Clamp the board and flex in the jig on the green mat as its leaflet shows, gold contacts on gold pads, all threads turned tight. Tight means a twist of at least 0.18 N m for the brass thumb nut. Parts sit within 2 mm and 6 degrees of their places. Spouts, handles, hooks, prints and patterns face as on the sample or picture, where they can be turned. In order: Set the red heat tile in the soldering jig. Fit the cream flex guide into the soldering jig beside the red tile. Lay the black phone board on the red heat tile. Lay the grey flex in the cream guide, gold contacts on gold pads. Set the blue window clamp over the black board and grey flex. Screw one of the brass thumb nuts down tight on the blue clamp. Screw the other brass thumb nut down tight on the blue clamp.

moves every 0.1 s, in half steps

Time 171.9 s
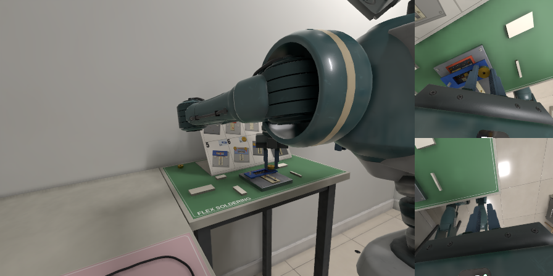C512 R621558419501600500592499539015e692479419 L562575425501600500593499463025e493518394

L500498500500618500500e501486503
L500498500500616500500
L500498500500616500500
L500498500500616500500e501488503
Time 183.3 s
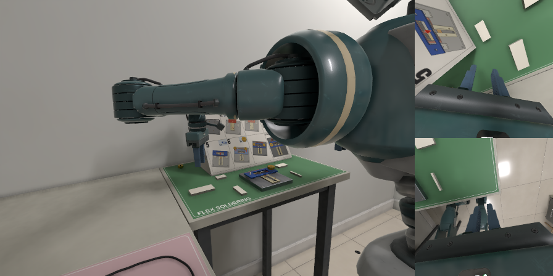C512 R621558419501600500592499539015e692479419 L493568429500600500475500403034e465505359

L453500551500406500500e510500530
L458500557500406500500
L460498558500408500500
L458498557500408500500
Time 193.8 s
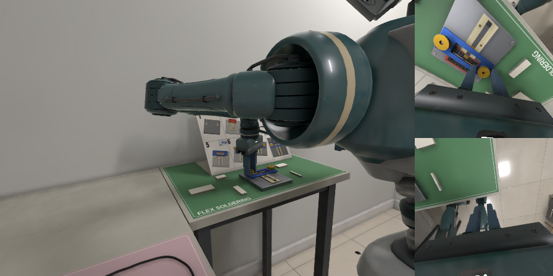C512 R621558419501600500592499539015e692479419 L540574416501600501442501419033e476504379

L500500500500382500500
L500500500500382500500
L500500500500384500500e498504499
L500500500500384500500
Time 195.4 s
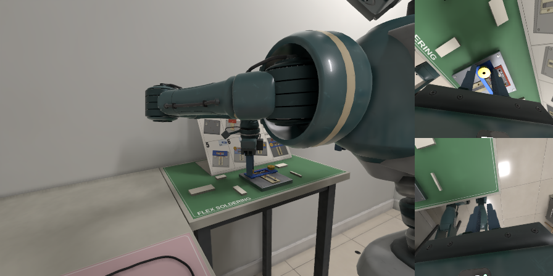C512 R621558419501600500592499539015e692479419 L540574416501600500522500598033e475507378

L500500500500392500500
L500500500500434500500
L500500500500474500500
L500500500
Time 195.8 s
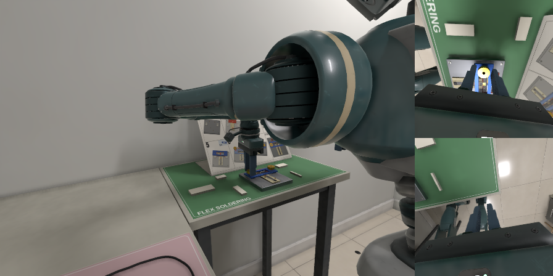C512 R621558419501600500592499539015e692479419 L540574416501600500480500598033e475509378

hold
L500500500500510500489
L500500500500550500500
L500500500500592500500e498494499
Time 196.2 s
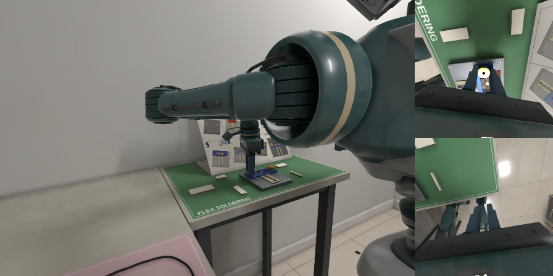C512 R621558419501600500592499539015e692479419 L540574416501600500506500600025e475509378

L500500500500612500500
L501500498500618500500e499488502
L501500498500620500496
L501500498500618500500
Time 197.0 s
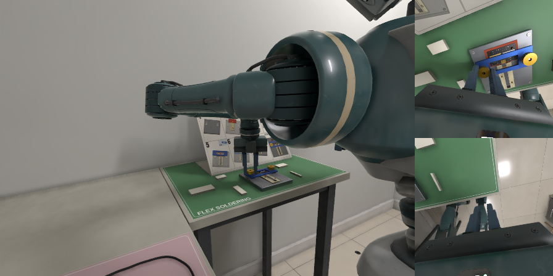C512 R621558420501600500592499539015e692479419 L540574417501600501597499475025e476506379

L499500497500616500500e499494502
L499500497500618500500
L498500499500616500500
L498500499500616500500e500494500
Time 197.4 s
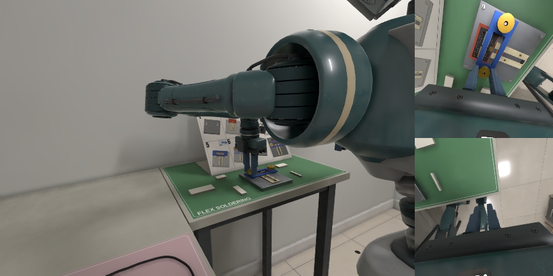C512 R621558419501600500592499539015e692479419 L541575416501600500542500409025e476505379

L498500499500616500500
L498500499500618500500
Re501500498 L498500499502618501500e500492500
L498500499502616501500
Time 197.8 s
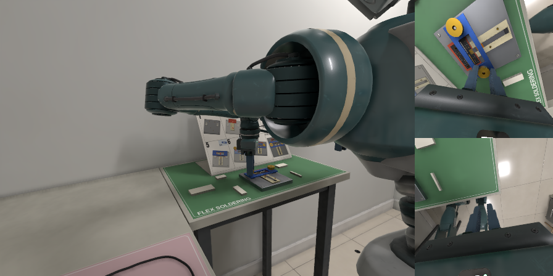C512 R621558419501600500592499539015e692479419 L541575416501600500456501410025e476504379

L498500499502616501500
L497500501502618501500e503490502
L497500501502618501500
L497500501502616501500
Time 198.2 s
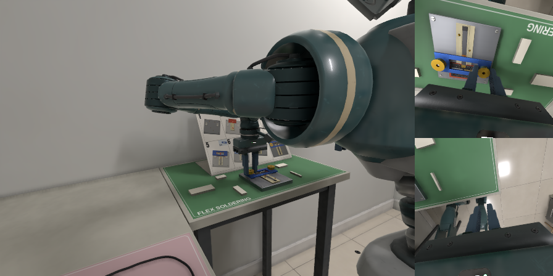C512 R621558419501600500592499539015e692479419 L540575416501600500403501477025e476502379

L499500502502618501500
L500500500502618501500
L500500500502618501500e500494500
L500500500500610500500
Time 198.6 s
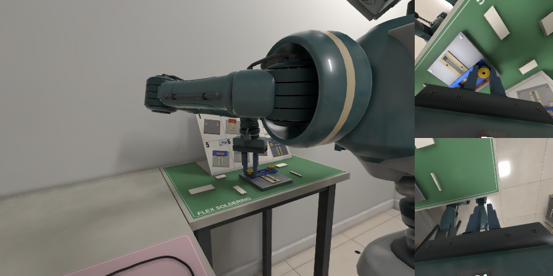C512 R621558419501600500592499539015e692479419 L540575416501600500421501561025e476502379

L500500500500568500500
hold
hold
hold
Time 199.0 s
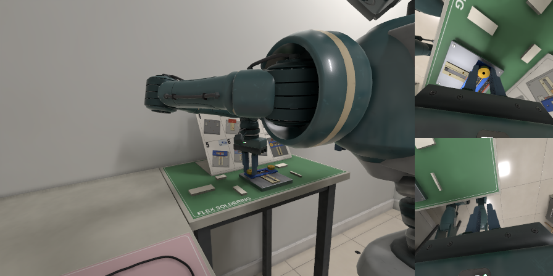C512 R621558419501600500592499539015e692479419 L540575416501600500434501575025e476502379

L500500500500452500510e500498500
L500500500500402500508
L500500500500384500500
L500500500500384500500e500498500
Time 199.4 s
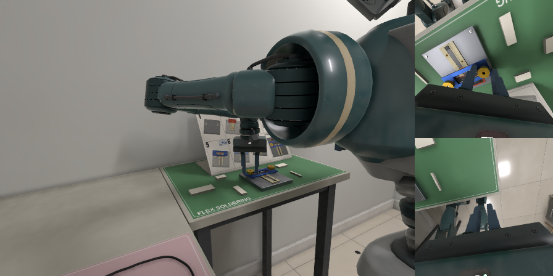C512 R621558419501600500592499539015e692479419 L540575416501600500401501516033e476502379

L500500500500382500500
L500500500500382500500
L500500500500382500500
L500500500500384500500
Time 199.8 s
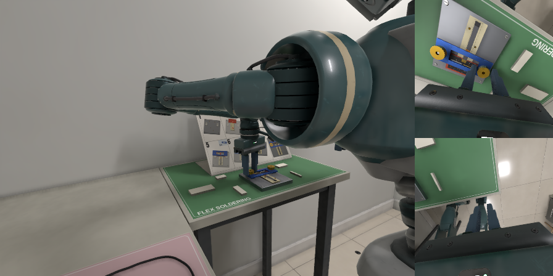C512 R621558419501600500592499539015e692479419 L540575416501600500418501442033e476503379

L500500500500382500500e500502500
L500500500500382500500
L500500500500382500500
L500500500500384500500e500502500
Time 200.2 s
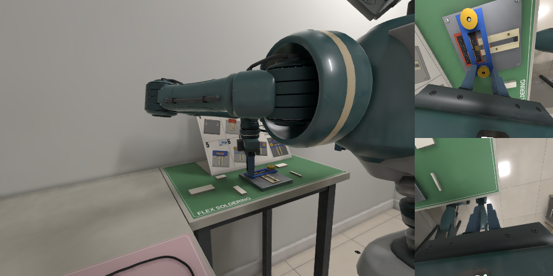C512 R621558419501600500592499539015e692479419 L540575416501600501504501400033e476504379

L500500500500384500500
L500500500500382500500
L500500500499382497500e498504499
L500500500501384498500
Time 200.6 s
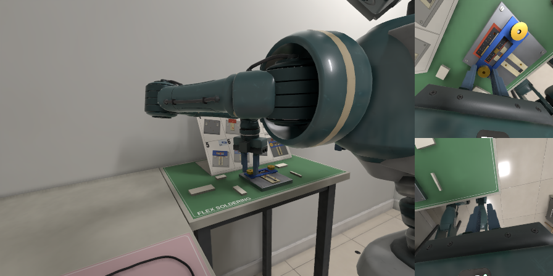C512 R621558419501600500592499539015e692479419 L540575416501600500573500431033e476505379

L500500500500382500500
L500500500500382500500e498506499
L499500502500382500500
L500500500500384500500e498502499
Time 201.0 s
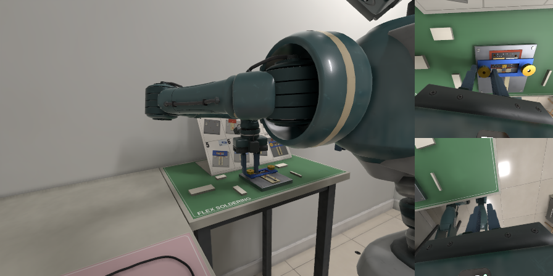C512 R621558419501600500592499539015e692479419 L540575416500600500597499524033e476506379

L500500500500382500500
L500500500501384498500
L500500500501384498500e498506496
L500500500500384500500
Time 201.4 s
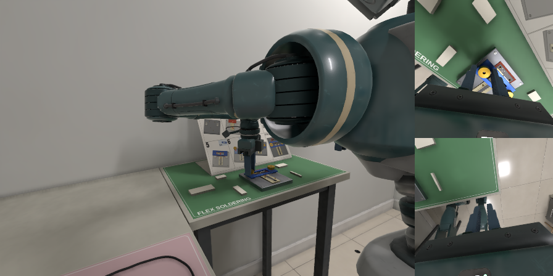C512 R621558419501600500592499539015e692479419 L540574416501600501543499590033e475508378

L500500500500380500500
L500502500500390500500e497504498
L500500500500432500500
L500498500500476500500
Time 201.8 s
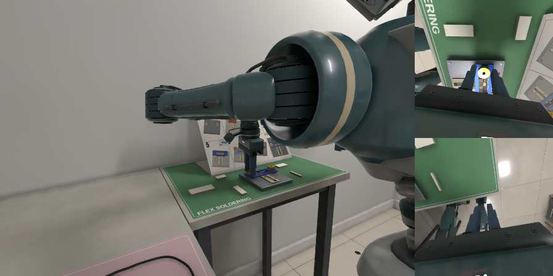C512 R621558419501600500592499539015e692479419 L540575416500600500481500598033e475509378

hold
hold
L500502500500550500489
L500502500500600500500
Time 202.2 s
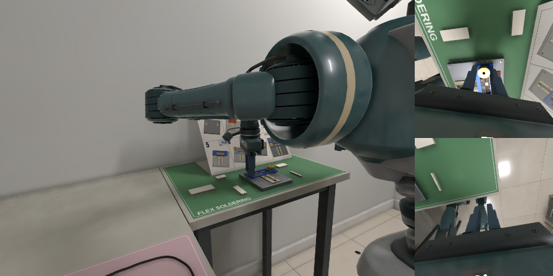C512 R621558419501600500592499539015e692479419 L540575416500600501506499600026e475509378

L501500498500616500500e498492499
L501500498500618500500
L501500498500618500500
L501500498500616500496e502488504
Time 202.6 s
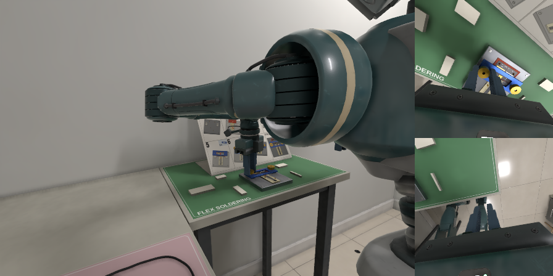C512 R621558419501600500592499539015e692479419 L540575417501600501581499559025e475508378

L499500497499618502500
L499500497499616502500
L499500497499616502500
L499500497499618502500e501492503
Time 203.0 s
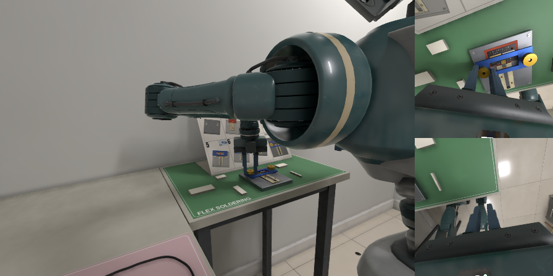C512 R621558419501600500592499539015e692479419 L540575417501600501599499486025e475506378

L499500497499618502500
L498500496501618503500
L498500496501616503500e502492501
L497500498501618503500
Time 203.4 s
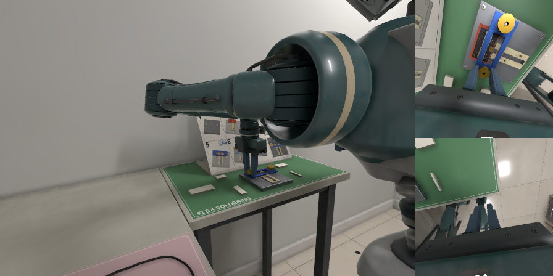C512 R621558420501600500592499539015e692479419 L541575416502600500542500409025e476505379

L497500498501618503500
L497500498501616503500e501494503
Re502502501 L497500498502618501500
L498500499502616501500e500492500
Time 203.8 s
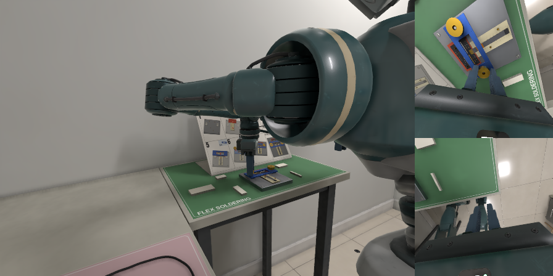C512 R621558419501600500592499539015e692479419 L541575416501600500456500410025e476504379

L497500501502618501500
L497500501502618501500
L497500501502616501500e498492499
L497500501503616499500
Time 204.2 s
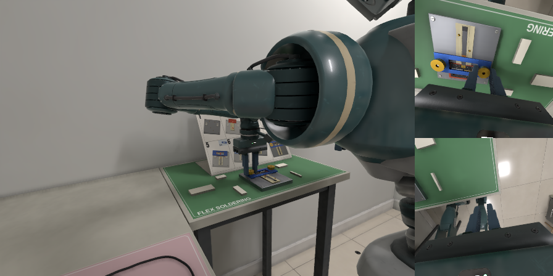C512 R621558419501600500592499539015e692479419 L540575416501600499403501477025e476503379

L497500501503618499500
L499500502503620499500e502490501
L500500500503618499500
L500500500500610500500
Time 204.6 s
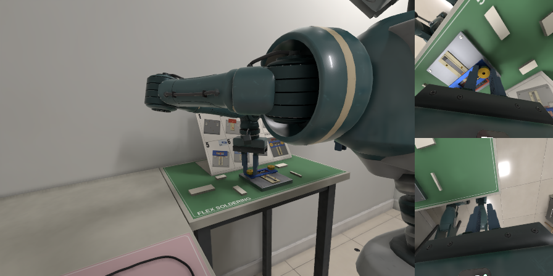C512 R621558419501600500592499539015e692479420 L540575416501600500421500561025e476501379

L500500500500568500500
L500500500500524500500
hold
hold
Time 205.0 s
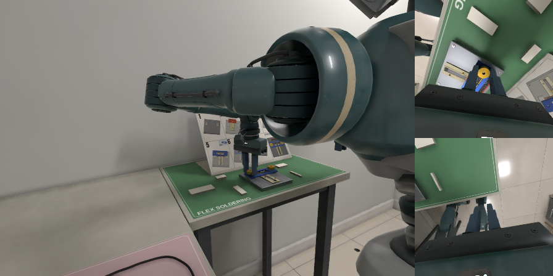C512 R621558419501600500592499539015e692479420 L540575416501600500434500576025e476501379

L500500500500450500510
L500500500500400500508
L500500500500384500500
L500500500500384500500e502504501
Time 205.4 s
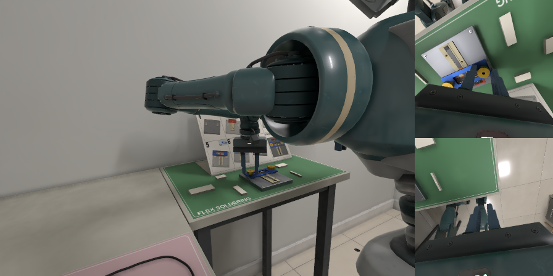C512 R621558419501600500592499539015e692479420 L540575416501600500404501527033e476503379

L500500500500382500500
L500500500500384500500
L500500500500384500500e502502501
L500500500500382500500
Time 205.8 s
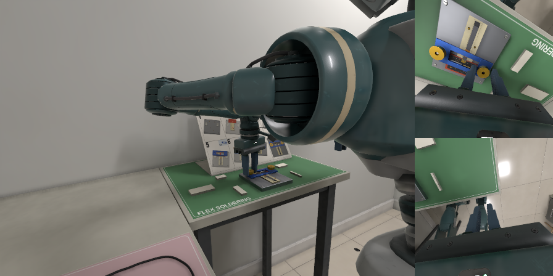C512 R621558419501600500592499539015e692479420 L540575416501600500418501443033e476504379

L500500500500382500500
L500502500500384500500e498506499
L500500500500384500500
L500500500500382500500
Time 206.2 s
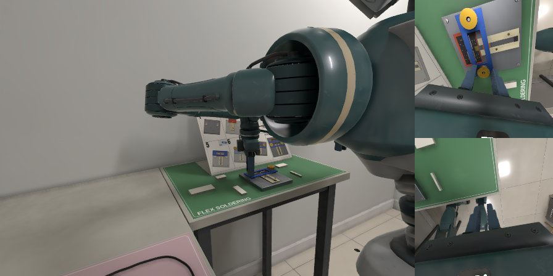C512 R621558419501600500592499539015e692479420 L540575416501600500493500400033e476505379

L500500500500382500500e498502499
L500500500500382500500
L500500500500382500500
L500500500500382500500
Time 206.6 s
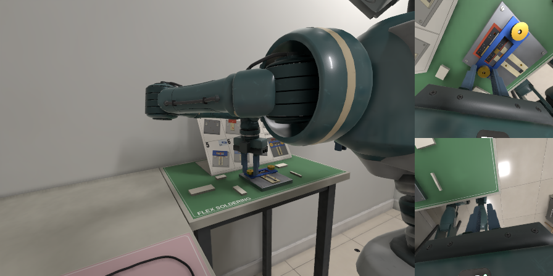C512 R621558419501600500592499539015e692479419 L540575416501600500580500440033e476506379

L500500500500382500500e500504500
L500500500501382498500
L500500500501384498500
L500500500500384500500e502506501
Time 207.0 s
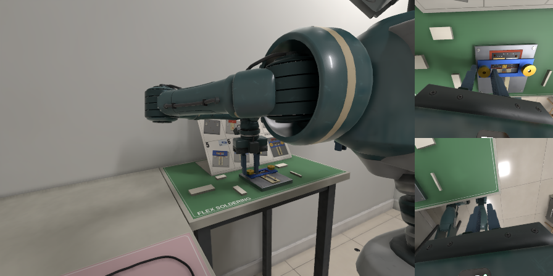C512 R621558419501600500592499539015e692479420 L540575416501600501597499524033e475508378

L500500500500384500500
L500500500500382500500
L498500499500382500500e498508496
L500500500500382500500
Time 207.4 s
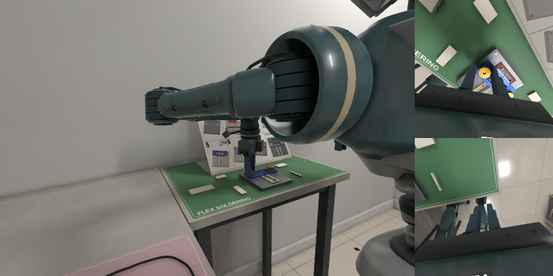C512 R621558419501600500592499539015e691478420 L540575416500600500543499590033e475510378

L500500500501384498500e499506497
L500500500501392498500
L500500500500432500500
L500502500500474500500
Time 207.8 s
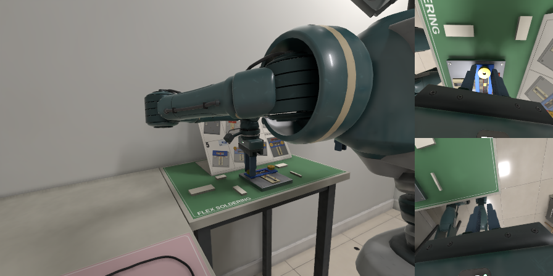C512 R621558419501600500592499539015e691478420 L540575416501600501482500598033e475511377

L500500500500496500500
hold
L500498500500510500489
L502500501500550500500e499492502
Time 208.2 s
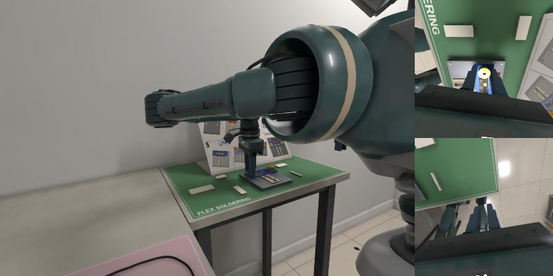C512 R621558419501600500592499539015e691478420 L540575416501600500483500599029e475511377

L501500503500592500500
L501500498500614500500
L501500498500618500500e502486504
L501498498499618502496
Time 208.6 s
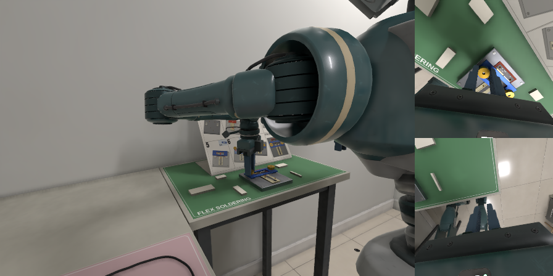C512 R621558420501600500592499539015e692479420 L540575417501600501566499575025e475509378

L501500498499618502500
L501500498499618502500
L499500497499618502500e501488503
L499500497499616502500
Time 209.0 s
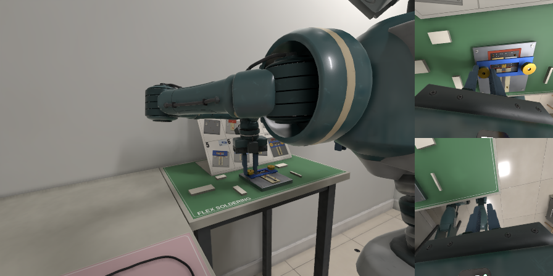C512 R621558420501600500592499539015e692479419 L540575417501600500600499496024e475507378

L499500497501616503500
L499500497502618501500
L498500496502618501500e500488500
L497500498501618503500
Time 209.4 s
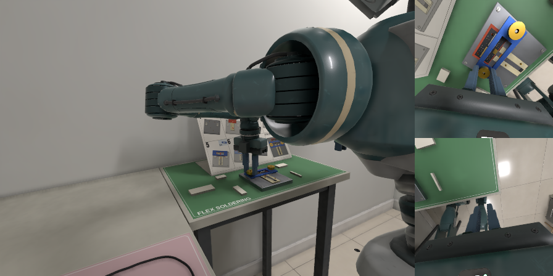C512 R621558420501600500592499539015e692479419 L541575417502600500560499420024e476506379

L497500498501618503500
L497500498501616503500
L497500498502616501500
L496500500502618501500e499488502
